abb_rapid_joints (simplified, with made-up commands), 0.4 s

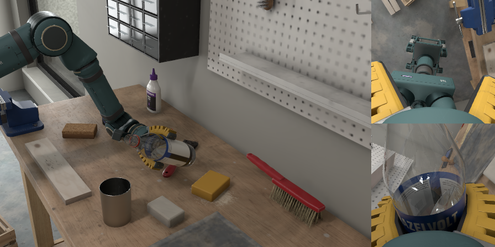R joints 53 45 -15 94 -102 84 35, 150 -759 140, -75 -66 0, -36 40 -84, 63. L joints -35 22 1 89 -17 82 40, 465 -14 427, 0 0 -100, 0 -100 0, 87. Torso joints 181. Camera -804 -752 714, 89 -6 -46, -5 -100 2
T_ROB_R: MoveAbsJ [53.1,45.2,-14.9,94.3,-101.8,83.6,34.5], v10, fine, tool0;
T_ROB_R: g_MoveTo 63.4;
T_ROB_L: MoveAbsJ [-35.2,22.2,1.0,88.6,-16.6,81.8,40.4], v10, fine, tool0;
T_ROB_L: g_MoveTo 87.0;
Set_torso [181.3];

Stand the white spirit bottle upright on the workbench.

T_ROB_R: MoveAbsJ [48.5,41.1,-14.3,100.8,-104.0,85.9,18.2], v150, fine, tool0;
T_ROB_R: g_MoveTo 54.4;
T_ROB_L: MoveAbsJ [-35.1,22.1,0.9,88.6,-16.6,81.8,40.3], v10, fine, tool0;
